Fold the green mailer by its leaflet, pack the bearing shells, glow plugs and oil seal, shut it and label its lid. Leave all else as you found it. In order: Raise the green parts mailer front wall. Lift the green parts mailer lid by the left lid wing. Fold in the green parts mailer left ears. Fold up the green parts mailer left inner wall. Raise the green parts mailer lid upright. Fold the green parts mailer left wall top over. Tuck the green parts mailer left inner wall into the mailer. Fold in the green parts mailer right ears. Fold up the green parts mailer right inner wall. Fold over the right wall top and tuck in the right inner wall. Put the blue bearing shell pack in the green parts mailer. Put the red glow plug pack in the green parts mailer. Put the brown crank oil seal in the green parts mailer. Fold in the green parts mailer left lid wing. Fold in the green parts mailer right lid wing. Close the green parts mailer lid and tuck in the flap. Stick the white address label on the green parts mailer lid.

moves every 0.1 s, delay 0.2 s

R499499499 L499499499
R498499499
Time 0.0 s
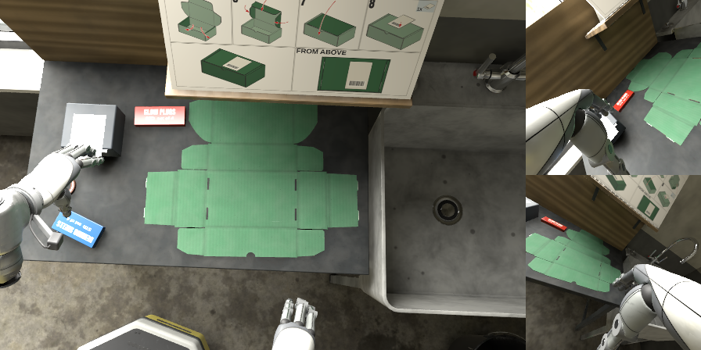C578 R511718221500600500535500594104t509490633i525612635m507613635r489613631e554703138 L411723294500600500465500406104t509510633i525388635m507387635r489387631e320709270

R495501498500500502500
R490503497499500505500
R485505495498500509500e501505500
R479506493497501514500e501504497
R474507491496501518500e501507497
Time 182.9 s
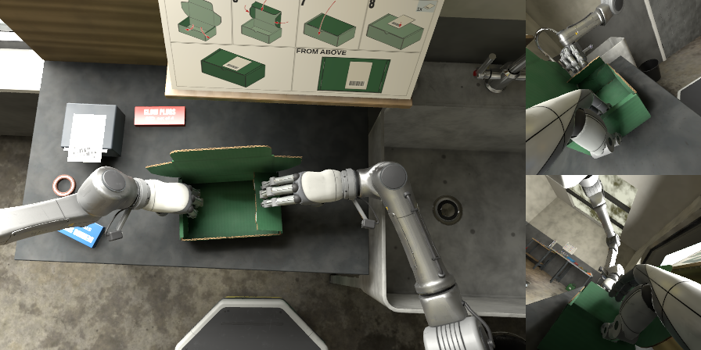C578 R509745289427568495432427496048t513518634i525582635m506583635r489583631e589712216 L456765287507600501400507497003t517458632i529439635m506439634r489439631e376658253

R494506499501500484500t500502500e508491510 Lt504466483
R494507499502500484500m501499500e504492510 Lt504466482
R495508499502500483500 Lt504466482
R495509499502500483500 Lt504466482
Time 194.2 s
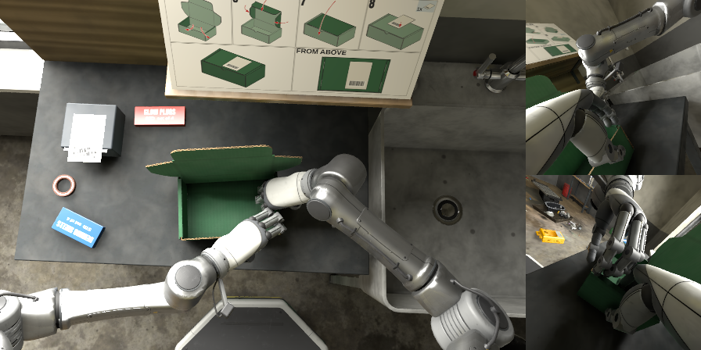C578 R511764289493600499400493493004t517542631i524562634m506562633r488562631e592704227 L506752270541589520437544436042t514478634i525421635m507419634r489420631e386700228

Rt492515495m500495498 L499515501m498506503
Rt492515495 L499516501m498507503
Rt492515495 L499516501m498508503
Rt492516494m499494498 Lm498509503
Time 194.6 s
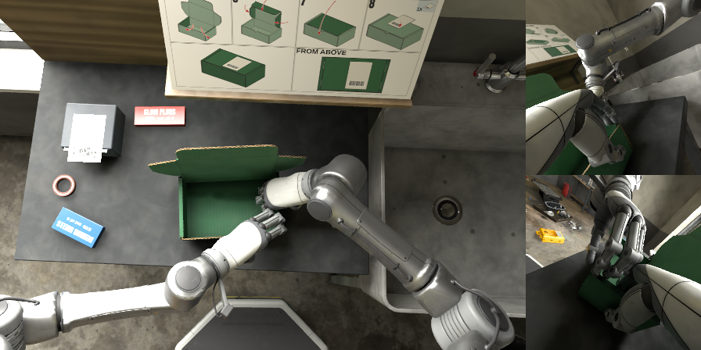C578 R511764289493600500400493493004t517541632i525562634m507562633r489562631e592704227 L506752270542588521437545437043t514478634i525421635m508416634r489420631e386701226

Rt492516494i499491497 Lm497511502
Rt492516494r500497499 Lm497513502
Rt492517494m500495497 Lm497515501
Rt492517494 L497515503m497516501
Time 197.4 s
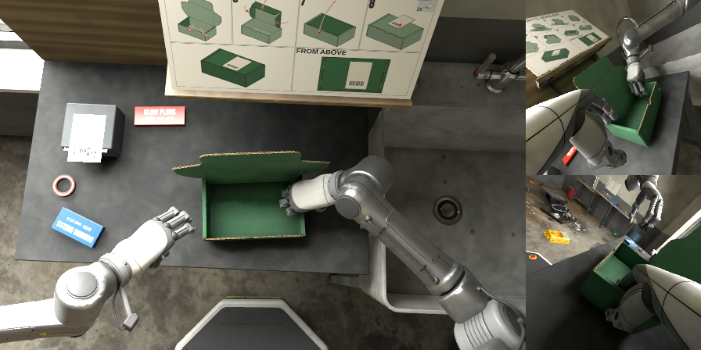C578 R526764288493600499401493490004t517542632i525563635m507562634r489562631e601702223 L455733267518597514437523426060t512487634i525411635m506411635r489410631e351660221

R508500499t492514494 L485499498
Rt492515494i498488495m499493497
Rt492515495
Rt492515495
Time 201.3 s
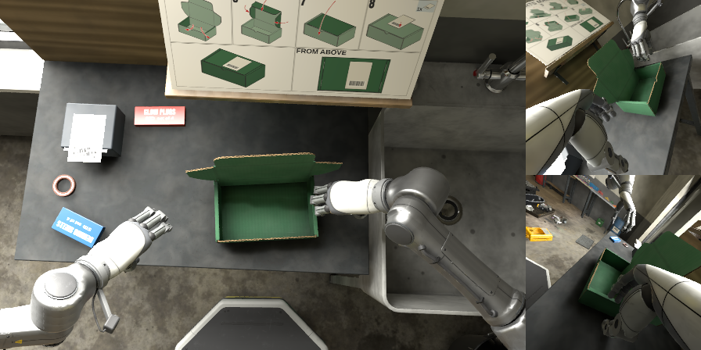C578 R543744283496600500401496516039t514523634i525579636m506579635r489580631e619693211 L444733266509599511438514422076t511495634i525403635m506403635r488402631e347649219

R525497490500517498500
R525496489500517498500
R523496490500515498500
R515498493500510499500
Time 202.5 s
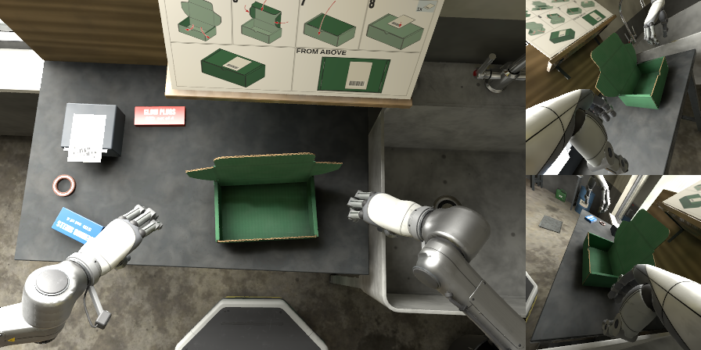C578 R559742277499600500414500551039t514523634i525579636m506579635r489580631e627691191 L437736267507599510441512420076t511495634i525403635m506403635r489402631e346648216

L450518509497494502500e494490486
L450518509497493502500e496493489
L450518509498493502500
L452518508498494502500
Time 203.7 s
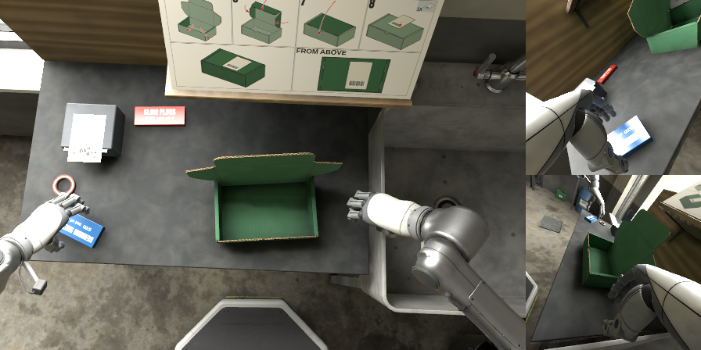C578 R559742277500600500414500551039t514523634i525579636m506579635r489580631e627691191 L393757276501600502457502410076t511495634i525403635m506403635r489402631e341649202

L501506500
L500512500500499500500
L499516500500498500500
L499517499
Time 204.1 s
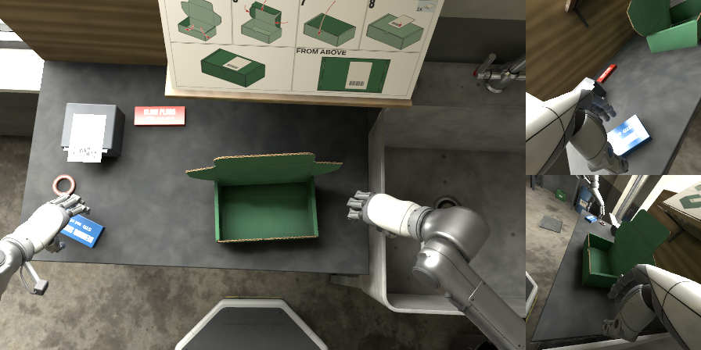C578 R559742277500600500414500551039t514523634i525579636m506579635r489580631e627691191 L393759276501600502457502410076t511495634i525403635m506403635r489402631e342651202

L500515499
L501511499
L501505499
hold
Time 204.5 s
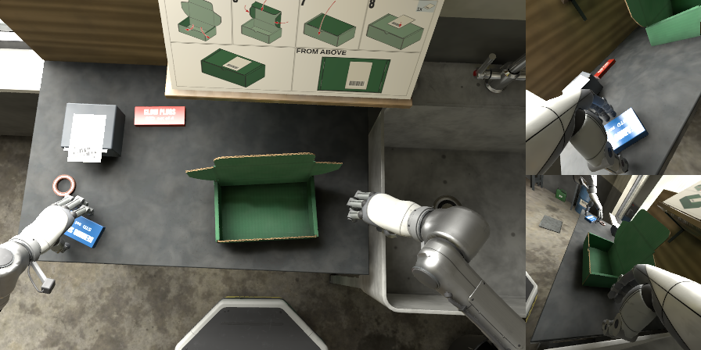C578 R559742277500600500414500551039t514523634i525579636m506579635r489580631e627691191 L393766276501600502458502409076t511495634i525403635m506403635r489402631e343657201

L500500499
L500500499500499500500t500498500i500503500m500503500r500504500
Lt501497500i500505500m500505500r500505500
Lt501496500m500505500r500505500
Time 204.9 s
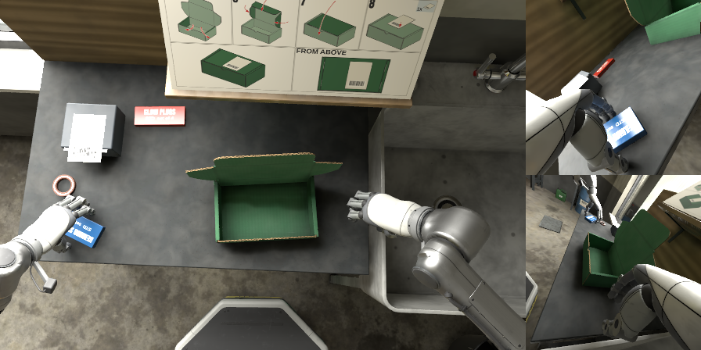C578 R559742277500600500414500551039t514523634i525579636m506579635r489580631e627691191 L393767276501600502459502409076t511495634i525403635m506403635r489402631e343659201

L501500499501500500500i500505500m500505500r500505500
Lt501496500i500505500m500505500r500505500
L501500500t501496500i500505500m500505500r500505500
Lt501495500i500505500m500505500r500505500
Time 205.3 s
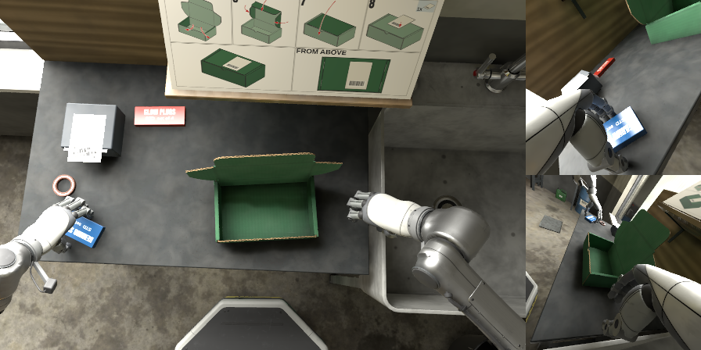C578 R559742277500600500414500551039t514523634i525579636m506579635r489580631e627691191 L393767276501600502459502409068t511494634i525409635m506409635r489409631e343659201

Li500505500m500505500r500505500
Lt501495500i500505500m500505500r500505500
Lt501494500i500505500m500505500r500505500
Li500505500m500505500r500505500
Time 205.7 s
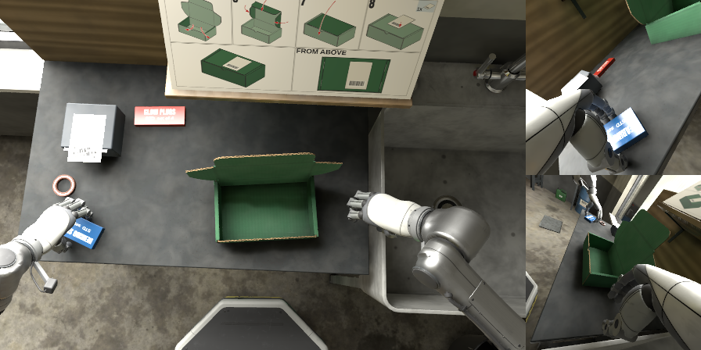C578 R559742277500600500414500551039t514523634i525579636m506579635r489580631e627691191 L393767276501600502459502409061t512492634i525415636m506415636r489415631e343659201

Lt501494500i500505500m500505500r500505500
Lt501494500i500506500m500505500r500505500
Lt500498500i500501500m500506500r500505500
Lt501491500i500503499m500502499r500501500
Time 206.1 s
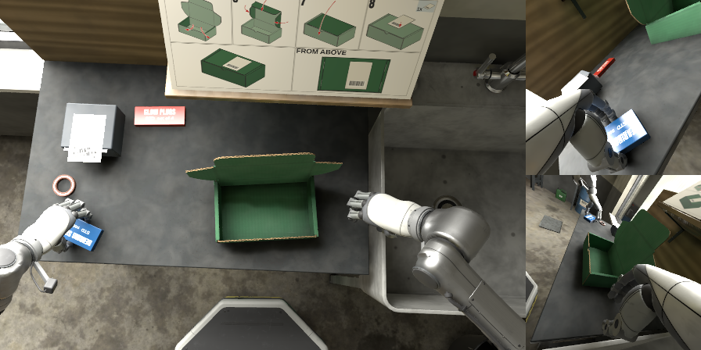C578 R559742277500600500414500551039t514523634i525579636m506579635r489580631e627691191 L393767276501600502459502409052t512490634i525421636m506421636r489421631e343659201

Lt501482498i499507498m500503498r500502499
Lt502475497i499510498m500504498r500503499
Lt502476497r500503499
L501497500t502476497i499512498m500507499
L501493500t502476497
L501487500t501477497m500507498
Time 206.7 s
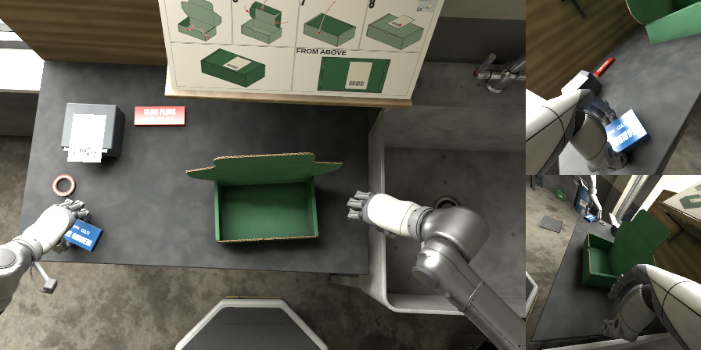C578 R559742276500600500414500551039t514523634i525579636m506579635r489580631e627691191 L393767276501600502459502409050t512488634i525422635m506422635r489422631e343659201

L500483499t501477497
L500484499t501477497
Lt501477497
L501497499t501476497
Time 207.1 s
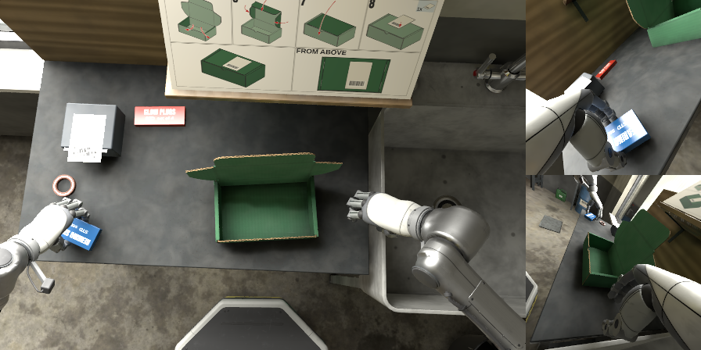C578 R559742277500600500414500551039t514523634i525579636m506579635r489580631e627691191 L393763276501600502459502409050t512488634i525422636m507422635r489421631e342655201

L501499499t501476497
Lt501476497
L508496498500499500500t501477497e501496508
L520491497500498500500t501477497
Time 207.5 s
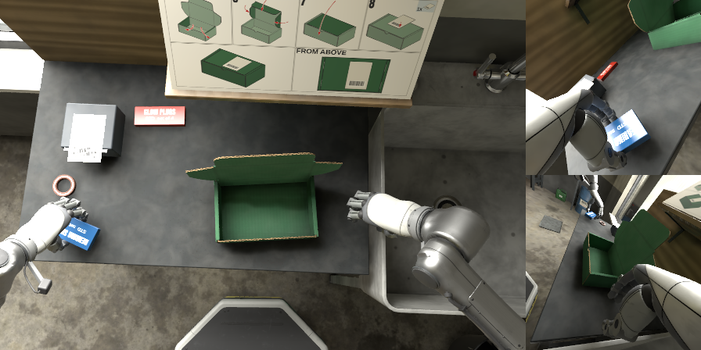C578 R559742277500600500414500551039t514523634i525579636m506579635r489580631e627691191 L393761276501600502459502409050t512488634i525422636m507422635r489421631e342653201

L533486498500496500500t501477497
L542484497500495500500t501477497
L548482496500494501500t501477497
L550481495500494501500t501477497e509505525
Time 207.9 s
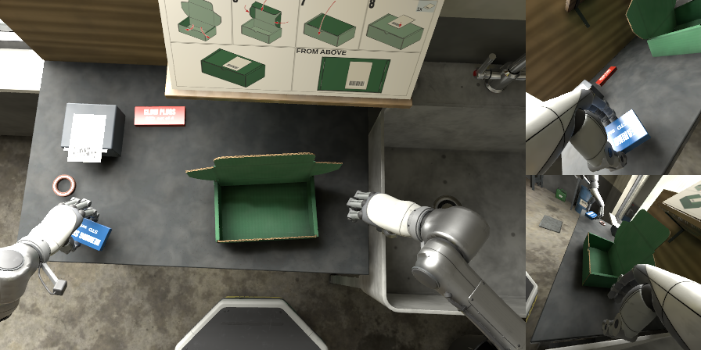C578 R559742277500600500414500551039t514523634i525579636m506579635r489580631e627691191 L403757276501600502463502407050t512488634i525422636m507422635r489421631e343651205

L550480495500494500500t501477497e512510526
L551480496500494500500t501477497e515517526
L551480496500494500500t501477497e518520528
L551481495500494500500t501477497e522522531
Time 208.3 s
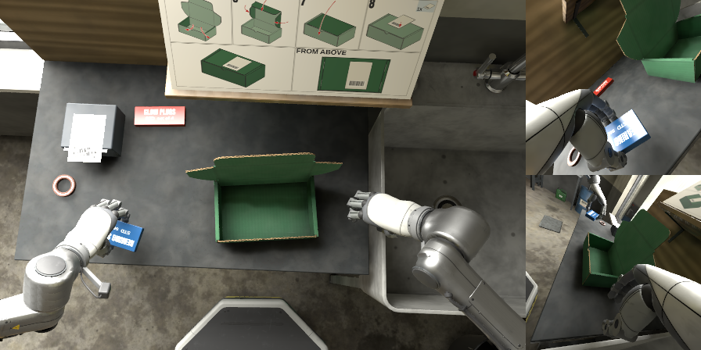C578 R559742277500600500414500551039t514523634i525579636m506579635r489580631e627691191 L424749274501600502472503404050t512488634i525422636m507422635r489421631e347654215

L551482496500494500500t501477497e527525533
L552484498500494500500t501477497e533529534
L552488500500494500500t501477497e539531535
L553493502500494500500t501477497e545531536
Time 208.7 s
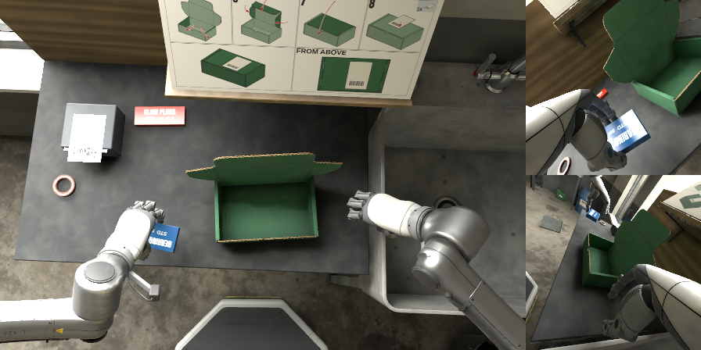C578 R559742277500600500414500551039t514523634i525579636m506579635r489580631e627691191 L445742272500600502481503402050t512488634i525422636m507422635r489421631e356664227

L554497504500494500500t501477497e551532534
L554500506500494501500t501477497e554531530
L553500507500494501500t501477497e556527526
L553500506501494500500t501477497e557522523
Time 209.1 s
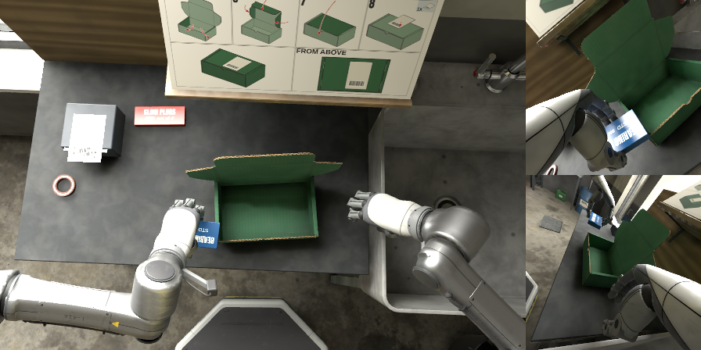C578 R559742277500600500414500551039t514523634i525579636m506579635r489580631e627691191 L468740273500600502490502400050t512488634i525422636m507422635r489421631e374677241

L552501506501494500500t501477497e557519519
L552501507500494500500t501477497e557517515
L547506510500495499500t501477497e552513511
L537516516501496499500t501477497e542510506
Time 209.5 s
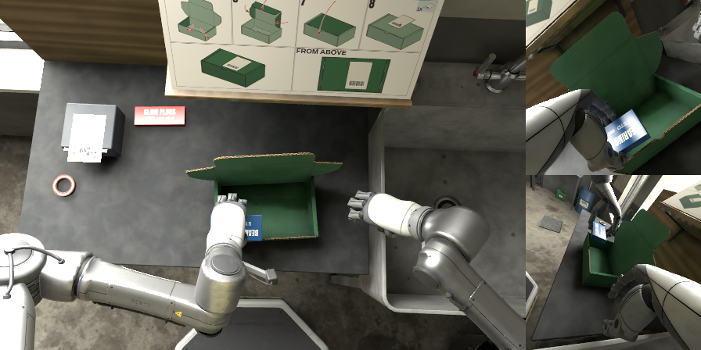C578 R559742277500600500414500551039t514523634i525579636m506579635r489580631e627691191 L491741276499600502500502400050t512488634i525422636m507422635r489421631e399687250

L523527519501497500500t500477497e528508501
L508537517t500477497e514509495
L499540511t500477497e504510492
L496536505t500477497e502510492
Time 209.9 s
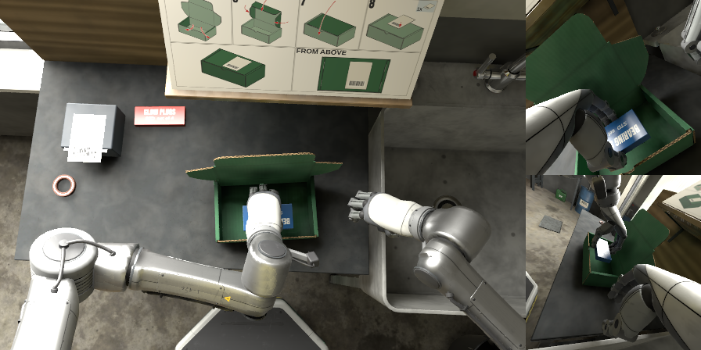C578 R560742277499600500414500551039t514523634i525579636m506579635r489580631e627691191 L505748282499600502505502400050t512488634i525422636m507422635r489421631e418692253

L497526501t500477497e501508493
L498515499t500477497e500505495
L498508499t500477497e499502498
L498506500t500477497
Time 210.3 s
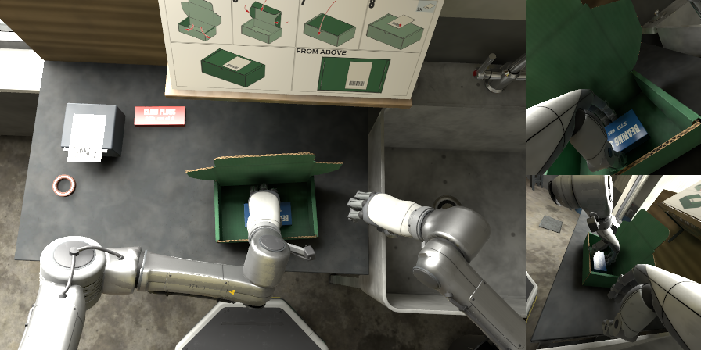C578 R559742277499600500414500551039t514523634i525579636m506579635r489580631e627691191 L505763285499600502505502400050t512488634i525422636m507422635r489421631e420696250

L498504500t500488499i500506499m500503499r500501500
L499502499t500499500i500500501m500501500r500501500
Lt500501500i500499500m500499500r500499500
hold
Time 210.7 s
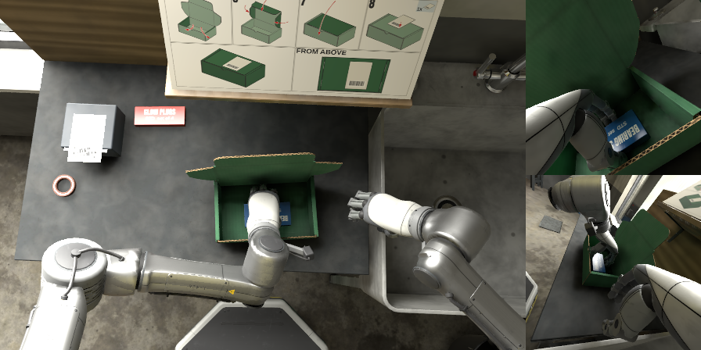C578 R559742277499600500414500551039t514523634i525579636m506579635r489580631e627691191 L505766286499600502505502400050t512488634i525422636m507421635r489421631e420697249

Lt500501500i500499500m500499500r500499500
Li500499500m500499500r500498500
Lt499505500i500495500m500495500r500495500
Lt499507500i500487499m500489500r500489500
Li500486499r500490500
Li500493500
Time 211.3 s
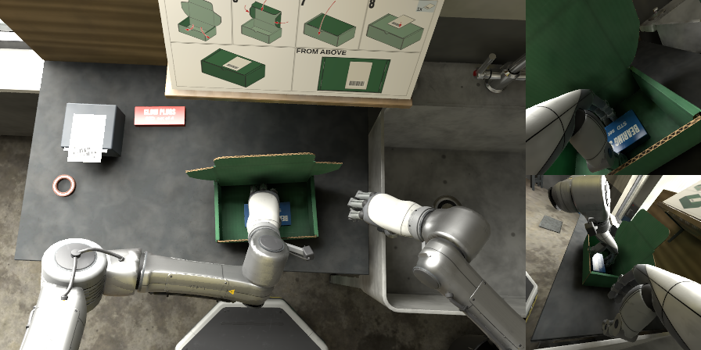C578 R559742277499600500414500551039t514523634i525579636m506579635r489580631e627691191 L505766286499600502505502400057t512491634i525418636m507417636r489417631e420697249

hold
Li500502500
hold
Lt500501500
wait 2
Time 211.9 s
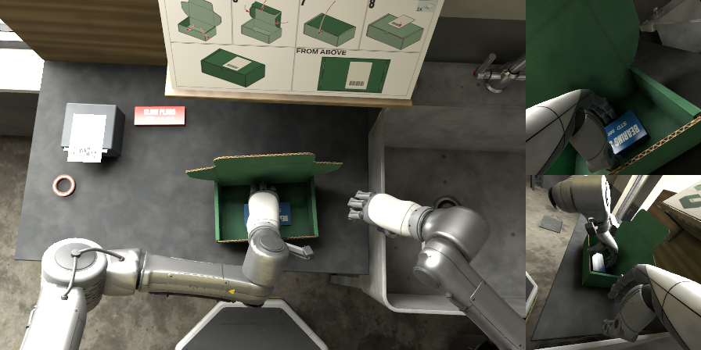C578 R559742277499600500414500551039t514523634i525579636m506579635r489580631e627691191 L505766286499600502505502400070t511495634i525409635m507409636r489408631e420697249

L499486496t500499500
L499470494
L498457492t500498500e494487510
L496452489t500498500e493485512
L488454482t500497500e486488507
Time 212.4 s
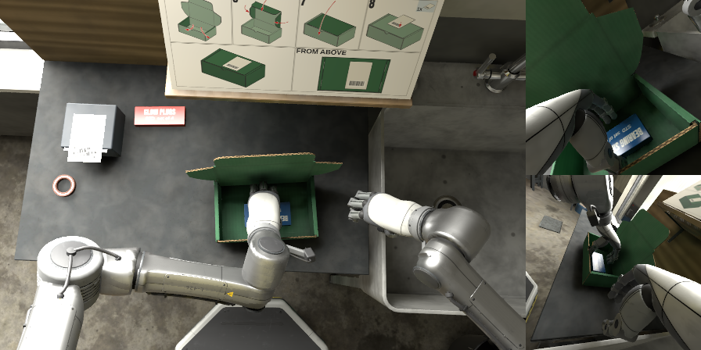C578 R559742277499600500414500551039t514523634i525579636m506579635r489580631e627691191 L505758284500600502505502400069t511495634i525409635m507409636r489408631e419696250

L476462476t500499500i500497500m500497500r500497500e477492501
L461477478e464492494
L449490485t500499500r500498500e452491489
L443497490e446488484
